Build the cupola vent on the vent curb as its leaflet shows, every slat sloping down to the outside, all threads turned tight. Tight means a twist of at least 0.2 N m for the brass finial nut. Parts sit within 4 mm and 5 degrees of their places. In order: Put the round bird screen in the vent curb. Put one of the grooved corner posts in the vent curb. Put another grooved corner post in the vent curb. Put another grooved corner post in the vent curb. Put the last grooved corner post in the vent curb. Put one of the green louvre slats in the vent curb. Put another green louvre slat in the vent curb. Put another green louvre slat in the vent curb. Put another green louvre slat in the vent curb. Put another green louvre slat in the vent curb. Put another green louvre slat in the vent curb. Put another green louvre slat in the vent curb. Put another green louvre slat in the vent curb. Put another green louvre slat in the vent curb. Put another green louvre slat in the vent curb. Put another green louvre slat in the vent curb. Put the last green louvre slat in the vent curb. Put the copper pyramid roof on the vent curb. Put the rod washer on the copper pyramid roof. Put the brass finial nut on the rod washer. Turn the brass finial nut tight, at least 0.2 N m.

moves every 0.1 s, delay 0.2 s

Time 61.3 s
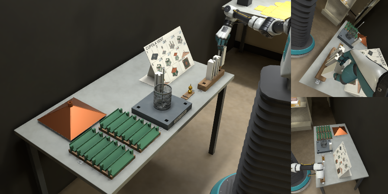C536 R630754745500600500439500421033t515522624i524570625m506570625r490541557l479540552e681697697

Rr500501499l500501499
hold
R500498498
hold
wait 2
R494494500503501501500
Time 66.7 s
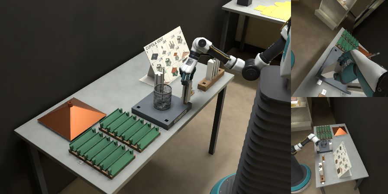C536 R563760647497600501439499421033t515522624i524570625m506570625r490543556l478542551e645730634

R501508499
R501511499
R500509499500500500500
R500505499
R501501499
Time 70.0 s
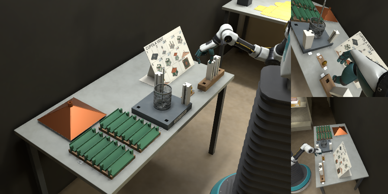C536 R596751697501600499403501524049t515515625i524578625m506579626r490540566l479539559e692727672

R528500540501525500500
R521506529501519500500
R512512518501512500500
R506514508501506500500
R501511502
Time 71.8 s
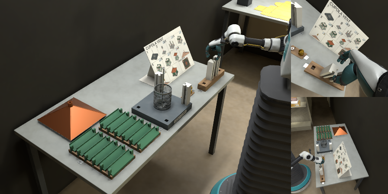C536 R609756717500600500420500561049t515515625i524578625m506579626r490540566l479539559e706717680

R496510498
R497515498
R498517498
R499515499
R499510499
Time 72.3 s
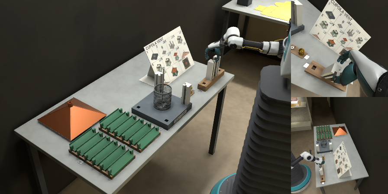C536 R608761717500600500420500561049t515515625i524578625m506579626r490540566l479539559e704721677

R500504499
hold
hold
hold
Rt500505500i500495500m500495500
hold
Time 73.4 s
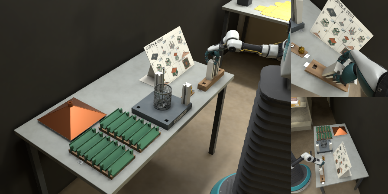C536 R608765717500600500420500561036t515521625i524571625m506572626r490540566l479539559e703724674

Rt501507499i500497500m500497499
Rt501515497i499494499m500495498r500500497l501500498
Rt502522494i499490497m500493496
R499497499t502517496i499492498m500493497r500500497l501500497
R499493499t501513497r500500497l501500497
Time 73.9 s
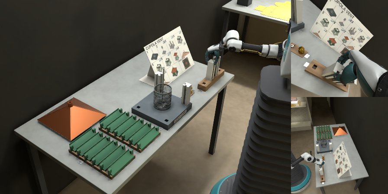C536 R608765717500600500420500561028t515526624i523569625m506569625r490540564l479539558e703724674

R499485499t501510498r500500497
R500478499r500500497l500500498
R500475499r500500497l500500498
R500476499t501513496i499492498m499493498l500500498
R499483499t502515496m499492498r500501498l500501498
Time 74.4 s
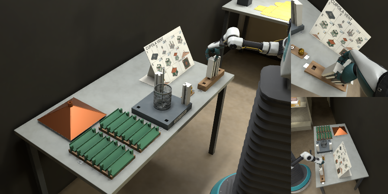C536 R608758717500600500420500561026t515527624i523568625m507568624r490540560l479539554e705720678

R499491499t502517495i499491498r500501498l500501498
Rm500492497
Rt502517495i499490498m500491497r499501499l500501499
hold
R499497499
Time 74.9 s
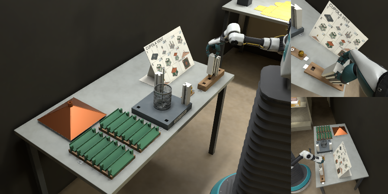C536 R608754717500600500420500561025t515528623i523568625m506567625r490541557l478541552e705717681

R496491499499501500500r500502499l500501499
R491483500499502500500
R482470501499502500500
R474460502499503500500
R467453504499504501500
R463452504500503501500
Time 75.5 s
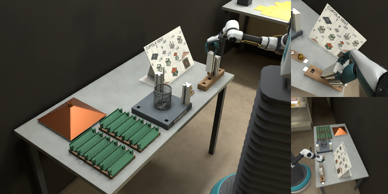C536 R605748717500600499422501562025t515528624i523568625m506567625r490543556l478542551e700718681

R461455503502502501500
R463461502503502502500
R471470501
R482480500502501501500
R492489500
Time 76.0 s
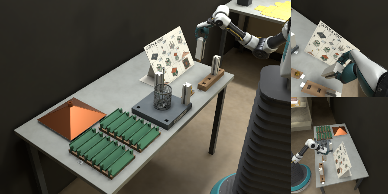C536 R584724720497600500425498566025t515528624i523568625m506567625r490543556l478542551e663720675

hold
hold
hold
hold
hold
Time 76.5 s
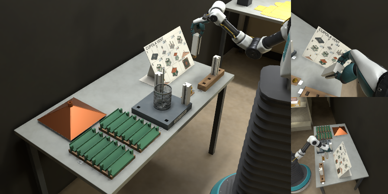C536 R581721720497600501426497567025t515528624i523568625m506567625r490543556l478542551e659719674

hold
R502498498
hold
hold
hold
B500501500
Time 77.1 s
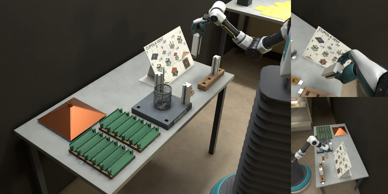C536 R581721720497600501425497567025t515528624i523568625m506567625r490543556l478542551e660719674

B502506500
B506516500
R499497496501500500500 B511528500
B514539501
B517548501
B521556501
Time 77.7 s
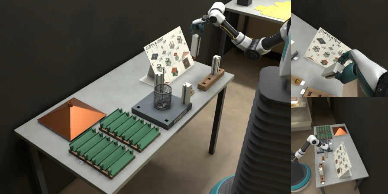C536 R577721714496600501426496567025t515528624i523568625m506567625r490543556l478542551e652720664

B523560500
B523562500
R500499501 B522560501
B521558501
B519552501
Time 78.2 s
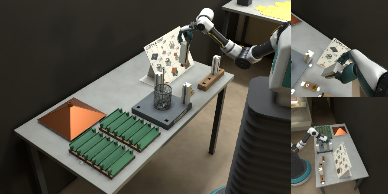C536 R555721687497600502425496566025t515528624i523568625m506567625r490543556l478542551e631719638

B516545500
B513536500
B509525500
B505512501
hold
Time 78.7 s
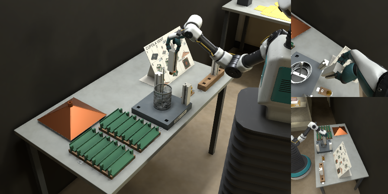C536 R539721667497600502425496566025t515528624i523568625m506567625r490543556l478542551e619719622

hold
hold
hold
hold
hold
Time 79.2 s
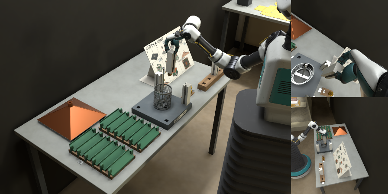C536 R538721666496600501425497566025t515528624i523568625m506567625r490543556l478542551e617719620

hold
hold
hold
hold
R493498494
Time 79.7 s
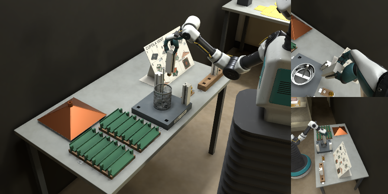C536 R537721665497600502425496566025t515528624i523568625m506567625r490543556l478542551e617719619

R483498489499500501500
R470499483498499501500
R459501480498499502500
R451505477499498502500
R448510475499498501500
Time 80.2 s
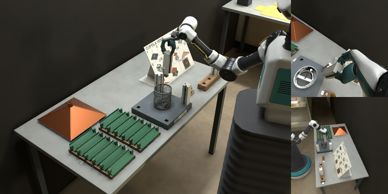C536 R529721661496600499425497566025t515528624i523568625m506567625r490543556l478542551e604718611

R452519474500497499500
R457528473500497498500
R463536473501497497500
R466540473501496497500
R472540475502496498500
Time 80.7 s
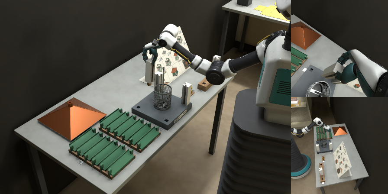C536 R506730650497600497422499563025t515528624i523568625m506567625r490543556l478542551e589714598

R477538478502497499500
R486532486501498500500
R493526492501499500500
R499517497
R501509498
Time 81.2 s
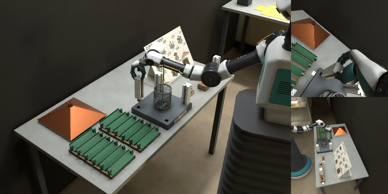C536 R491751638501600499418501557025t515528624i523568625m506567625r490543556l478542551e582710588

R501503499
R501501499
hold
hold
hold
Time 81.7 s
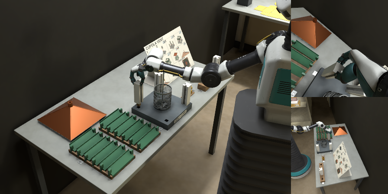C536 R491756638501600500418501558025t515528624i523568625m506567625r490543556l478542551e582711588

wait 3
R502497499
hold
R501498499
hold
hold
R501499498500499500500
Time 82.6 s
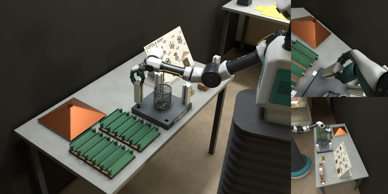C536 R491756638501600500418501558025t515528624i523568625m506567625r490543556l478542551e582711588

R501502497
R501504497t501517496i499490497
R501506498
R501505499
R501504499
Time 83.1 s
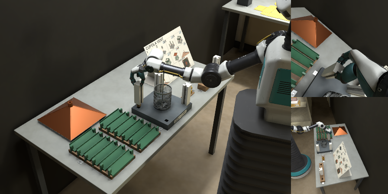C536 R491758638501600499418501557025t515528624i523567625m506567625r490543556l478542551e583711588

hold
hold
R501498498
hold
hold
hold
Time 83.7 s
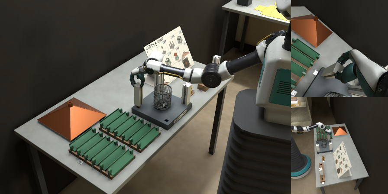C536 R491760637501600499418501557025t515528624i523567625m506567625r490543556l478542551e583711588

R501503499
R501508499
R501510499
R501508499
R501505499
hold
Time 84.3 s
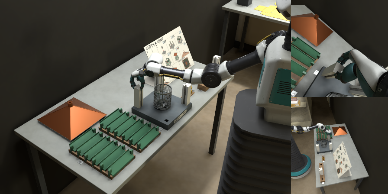C536 R491764637501600499418501557025t515528624i523567625m506567625r490543556l478542551e583711588

R501499498
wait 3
R501498499t501509498i499495499m500495499
Rt501500500i500499500m500499500
Rt500498500i500502500m500502500
Rt500496500i500504500m500504500
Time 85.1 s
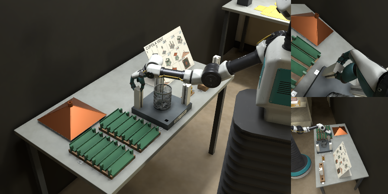C536 R491765637501600499418501557025t515527624i523568625m506567625r490543556l478542551e583711588

Rt500489500i500511500m500511500r500499502l500499501
Rt500487500m500510500r500497503l501497503
Rt500486500r500498506l500499504
Rt500486500i500502500r500499504l500499503
Rt500487500r500500503l501500506
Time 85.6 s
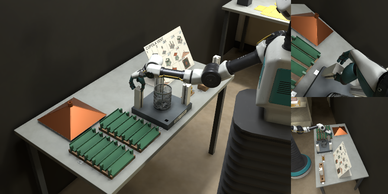C536 R491765638501600500418501557043t515521624i523579625m506578625r490540559l478540553e582711588

Rt500487500r500500502
R502495497t500487500r500500502
R502491497t500493500r500500502
R502484500t500504501r500500502
R504477503500501500500t500508501r500500502
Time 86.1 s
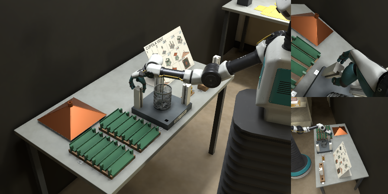C536 R491764637501600500418501557057t515507624i523579625m506579625r490540564l479539559e583711588

R511474512500505500500r500500502
R521478524499509499500t500504500
R531487535498513498500
R539493543497517498500
R544497545497519498500
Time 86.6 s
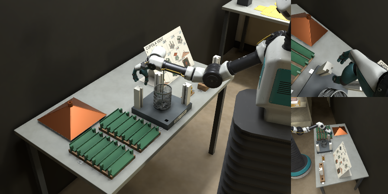C536 R497755644501600499423502564050t515514625i523579625m506579625r490540566l479540559e585713590

R547497545498519498500
R548498543498519498500
R550498541499519498500
R551497540500519498500
R552498539500519498500
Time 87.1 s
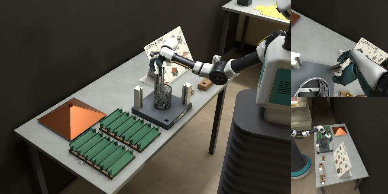C536 R523754670503600493452508587049t515515625i523579625m506579625r490540566l479540559e599718606

R553497539500519498500
R554497537500519498500
R554496536501519498500
R554496535501519498500
R554496534501518499500
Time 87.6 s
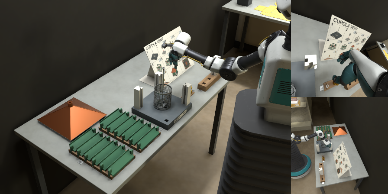C536 R548754688503600492481509598049t515515625i523579625m506579625r490540566l479540559e611719616

R554495534502518499500
R555495534502519499500
R556495532502519499500
R557495531502519499500
R556494531502518499500
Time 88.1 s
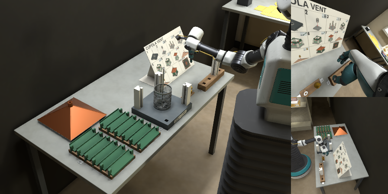C536 R579753709502600493518506598049t515515625i523579625m506579625r490540566l479540559e631714630

R557493530502519500500
R558493529503519500500
R555494526503518500500
R549496522503516500500
R539502516503512501500
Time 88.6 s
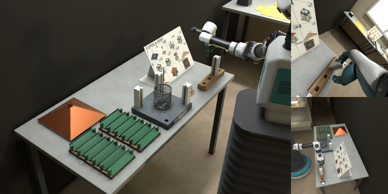C536 R608751725501600497549502587049t515515625i523579625m506579625r490540566l479540559e645704638

R524510509502508500500
R512512503501504500500
R503511499
R501506498
hold
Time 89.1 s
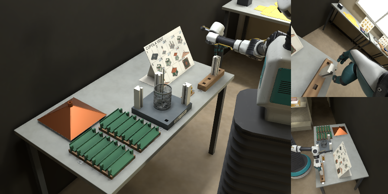C536 R620755730500600499560501580049t515515625i523579625m506579625r490540566l479540559e647703639

R500499498
hold
hold
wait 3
R500498497
hold
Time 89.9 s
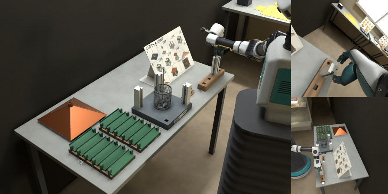C536 R620756730500600499560501580049t515515625i523579625m506579625r490540566l479540559e646704639

hold
hold
R499502500
R497508501
R497514500
R498517498
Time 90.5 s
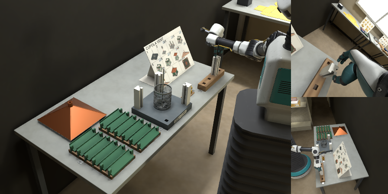C536 R620757730500600500560501580049t515515625i523579625m506579625r490540566l479540559e646704639

R500514498
R500510498
R501503498501501500500
hold
hold
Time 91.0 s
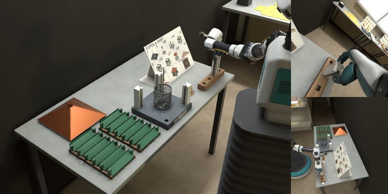C536 R619765731500600499560501580049t515515625i523579625m506579625r490540566l479540559e638706637

Rt500505500i500495500m500495500
hold
Ri500495500m500495500
Rt500504500i500495500m500495500
Rt500504500i500495500m500495500
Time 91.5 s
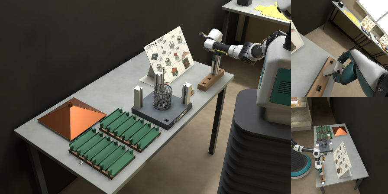C536 R619765731500600500561500579040t515519625i523574626m506574625r490540566l479540559e638707636

Rt500504500i500495500m500495500
Rt500500499i500494500m500498500
Rt500504499i500498499
Rt501511498i500496499m500496499r500500498l500500498
Rt502519496i499494498m500493497r500500497
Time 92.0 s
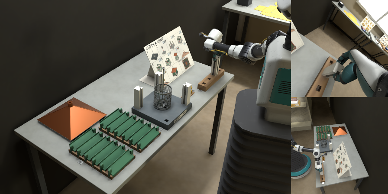C536 R619765731500600500561500579034t515520624i524569626m506570625r490540566l479540559e638707637

Rt502518496i499492498m500492497l500500497
R500493498t501515497r500500497
R500488498t500511498m500494499r500500497l501500498
R501480498l501501498
R501475497r500500497l501501498
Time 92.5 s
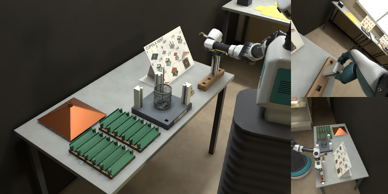C536 R618764731500600500561500579026t515527624i524568625m507568625r490540562l479540556e639706637

R501473498t502513496i499492498m499493497l500500498
R501479498t502515496i499491498m499492497r500501497l500500498
R501486498t502517495i499490498m499491497l500500498
hold
Rt502518495i499489498m500491497r499501498l500501498
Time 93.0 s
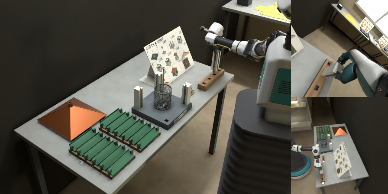C536 R619754731500600500561500579025t515527624i524568625m506567625r491541558l479540553e645703639

hold
hold
R494496491498495499500r500502499
R487495483495489497500
R477493471491481495500
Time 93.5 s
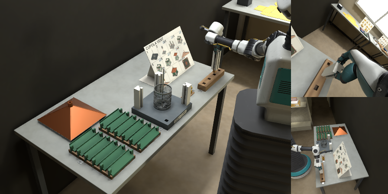C536 R618754730500600499559501581025t515527624i524567626m506567625r490542556l478541551e646703639

R468492460487475494500
R463492452485470494500
R462493447485467494500
R463494443485465494500
R465494442486465495500
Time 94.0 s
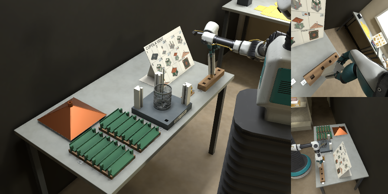C536 R604751712513598483525513596025t515527624i524567626m506567625r490543556l478541551e650704638

R468494442486465497500
R470494443486466498500
R472495444487467498500
R474494445488468499500
R476494446488468500500
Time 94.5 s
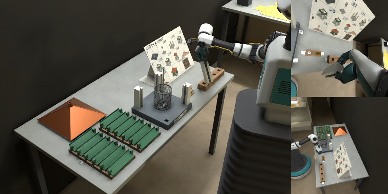C536 R587749680535590475463538585025t515527624i524567626m506567625r490543556l478541551e650710634

R478495448488469501500
R479496451489470502500
R479496453489471503500
R479496453490471504500
R480497455491471505500
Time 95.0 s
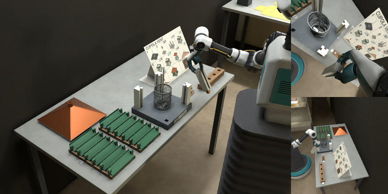C536 R576747655546587481425549544025t515527624i524567626m506567625r490543556l478541551e643718628

R478498457491471506500
R476499458491471507500
R472499460492471510500
R469499461493469512500
R465499463494469513500
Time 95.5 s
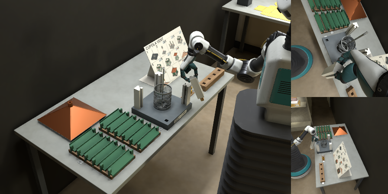C536 R563747633542590491409541492025t515527624i524567626m506567625r490543556l478541551e632726617

R462499463495468515500
R460500463496467516500
R460501463497467517500
R463503465497470516500
R467505469497474515500
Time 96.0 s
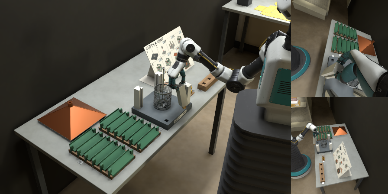C536 R543748615519598502423516439025t515527624i524567626m506567625r490543556l478541551e615730602

R477511478498481510500
R487515487499489506500
R495513494
R500509498
R501504499500500501500
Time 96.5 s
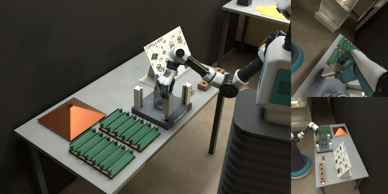C536 R531754606503600502442503418025t515527624i524567626m506567625r490543556l478541551e608730594

R501501499
hold
hold
hold
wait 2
R501499499
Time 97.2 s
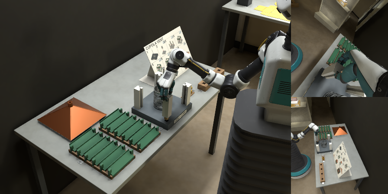C536 R531756606502600501442502418025t515527624i524567626m506567625r490543556l478541551e609731594

hold
hold
R501498499
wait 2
R502499500500501500500
R502501501500501501500
R502504501500501501500
R502505500
